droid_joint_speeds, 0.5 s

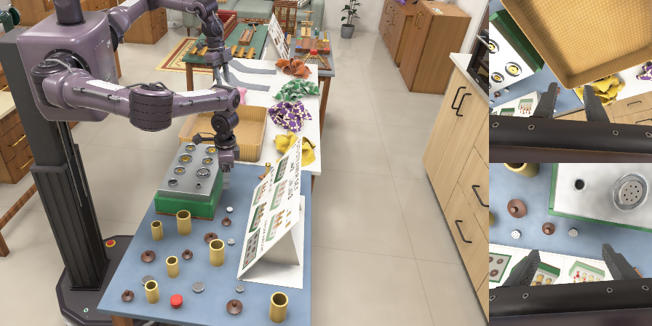R joints 93 30 -108 90 -74 2 144, 504 -135 163, 0 0 -100, -11 99 0, 89. L joints 123 70 -118 111 -74 12 90, 483 307 307, 20 -17 -96, 66 76 0, 36. Torso joints 800. Base. Camera 537 -1143 937, 2 81 -58, 100 -1 3

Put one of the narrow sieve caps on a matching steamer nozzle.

[-0.33, -0.21, -0.12, -0.45, 0.30, -0.10, -0.20, 0.67, 0.01, 0.00, 0.00, 0.01, -0.01, 0.00, 0.00, 0.67, -0.002, 0.000, 0.000, 0.000]
